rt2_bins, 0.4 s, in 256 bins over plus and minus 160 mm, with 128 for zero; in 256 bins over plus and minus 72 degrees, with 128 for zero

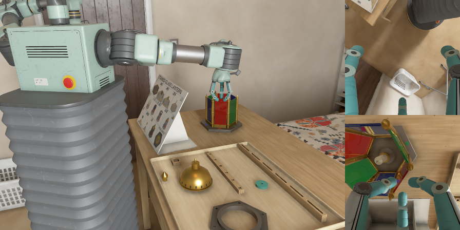R 507 -496 958, 6 -1 -100, -100 0 -6, 26, tips 0 -21 146, 18 11 146, -18 11 146. L 410 189 1204, 0 0 -100, -98 -22 0, 142, tips 0 82 147, 71 -41 147, -71 -41 147. Base. Camera -814 -596 1371, 90 24 -35, 24 -97 -4

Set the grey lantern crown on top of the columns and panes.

0 96 96 131 128 129 129 156 128 115 128 140 135 128 116 135 128 128 128 128 128 128 128 0 128 128 128 128 128 128 128 128 128 128 128 128
